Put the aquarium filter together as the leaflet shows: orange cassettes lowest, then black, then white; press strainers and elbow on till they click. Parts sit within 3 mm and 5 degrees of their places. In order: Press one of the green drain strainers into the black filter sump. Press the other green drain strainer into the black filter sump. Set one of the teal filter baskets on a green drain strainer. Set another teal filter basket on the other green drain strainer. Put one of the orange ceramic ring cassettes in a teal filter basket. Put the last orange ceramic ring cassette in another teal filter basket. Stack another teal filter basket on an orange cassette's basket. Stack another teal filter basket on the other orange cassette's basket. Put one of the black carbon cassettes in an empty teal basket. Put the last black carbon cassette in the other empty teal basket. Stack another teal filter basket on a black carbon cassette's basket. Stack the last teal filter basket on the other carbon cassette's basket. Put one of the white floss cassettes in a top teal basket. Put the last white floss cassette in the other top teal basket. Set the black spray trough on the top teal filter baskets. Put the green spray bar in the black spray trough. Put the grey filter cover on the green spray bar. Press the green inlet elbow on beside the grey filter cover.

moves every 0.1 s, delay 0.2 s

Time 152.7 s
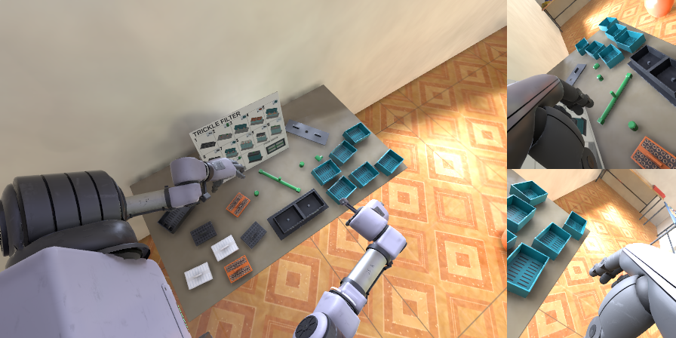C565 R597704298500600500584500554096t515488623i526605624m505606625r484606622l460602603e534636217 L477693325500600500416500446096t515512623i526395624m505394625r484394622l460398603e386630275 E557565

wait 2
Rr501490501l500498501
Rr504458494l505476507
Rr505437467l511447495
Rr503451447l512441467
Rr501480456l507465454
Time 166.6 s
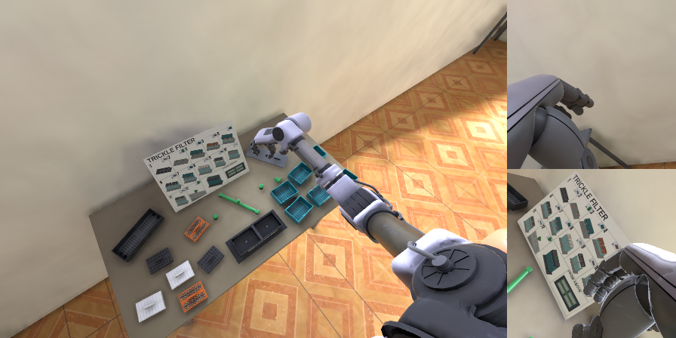C557 R510685386500600501409500541036t515521624i523573625m505572625r489540566l473538560e570637306 L368628218465593505583534455096t515512623i526395624m505394625r484394622l460398603e443646158 E454557

R500521500e500521500 L500521500e500521499
R500525500e499522499 L500525501e502523499
R500527500e498523499 L500527500e503523498
R500524500e499522500 L500525500e502522498
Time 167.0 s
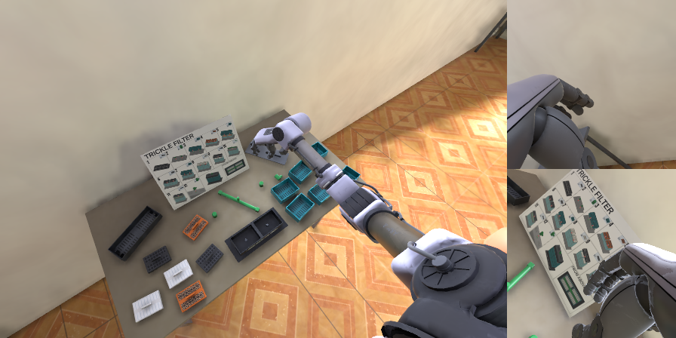C557 R510685386500600501409500541036t515521624i523573625m505572625r489540566l473538560e570636306 L368628218465593505583534455096t515512623i526395624m505394625r484394622l460398603e443644157 E454557

R500521500e500521500 L500521500e500521499
R500521500e500521500 L500521501e500521500
R500521500e501521500 L500520500e499521500
R500522500e500522500 L500521500e499521499
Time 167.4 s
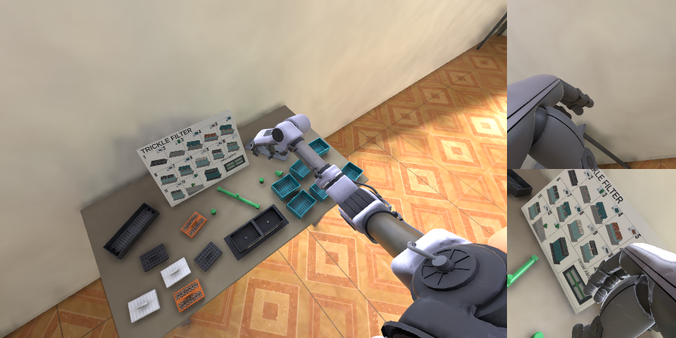C557 R510687386500600501409500541036t515521624i523573625m505572625r489540566l473538560e570637306 L368629218465593505583534455096t515512623i526395624m505394625r484394622l460398603e444646157 E454557

R500520500e501522500 L500520500e499521499
R500521500e501522500 L500522500e500522500
R500522500e500522500 L500522500e500522500
R500522500e500521500 L500521500e500521500
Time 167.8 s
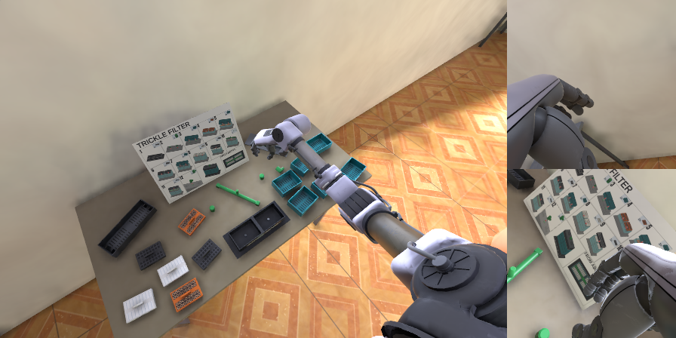C557 R510686386500600501409500541036t515521624i523573625m505572625r489540566l473538560e570636305 L368629218465593505583534455096t515512623i526395624m505394625r484394622l460398603e444645157 E454557

R500522500e500521500 L500521500e500521499
R500520500e501521500 L500520500e499521500
R500520500e501521500 L500520500e499521500
R500522500e500522500 L500522501e500522500
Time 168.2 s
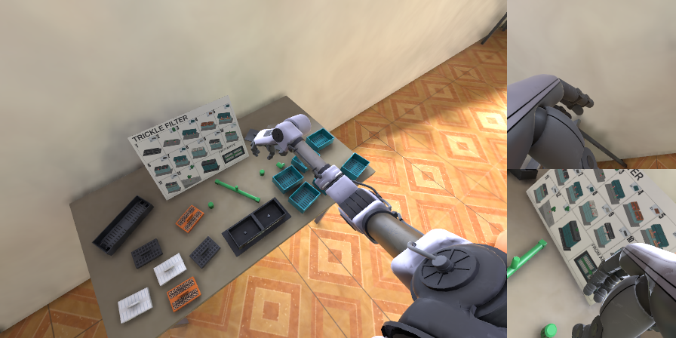C557 R510687386500600500409500542036t515521624i523573625m505572625r489540566l473538560e570636305 L368629218465593505583534455096t515512623i526395624m505394625r484394622l460398603e444645157 E454557

R500521500e500521500 L500521500e500521500
R500521500e500521500 L500521500e500521499
R500521500e501521500 L500521500e499521499
R500521500e501522500 L500522500e500521500
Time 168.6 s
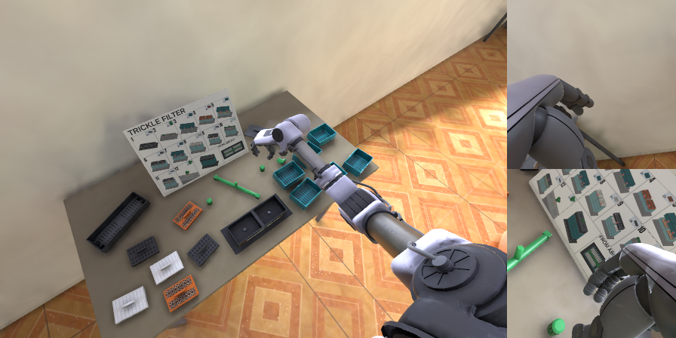C557 R510687386500600501409500542036t515521624i523573625m505572625r489540566l473538560e570636305 L368629218465593505583534455096t515512623i526395624m505394625r484394622l460398603e444645157 E454557

R500521500e501521500 L500521500e499521500
R500518500e501521500 L500518500e498520500
R500514500e502519501 L500513500e495518501
R500509500e502513501 L500509500e496512501
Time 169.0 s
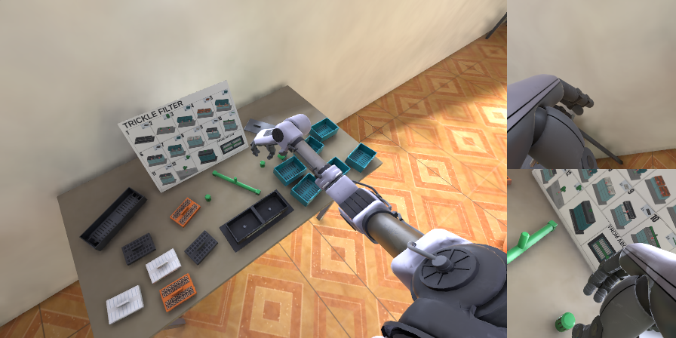C557 R510686386500600501409500542036t515521624i523573625m505572625r489540566l473538560e570636305 L368629218465593505583534455096t515512623i526395624m505394625r484394622l460398603e444645157 E454557

hold
hold
hold
hold
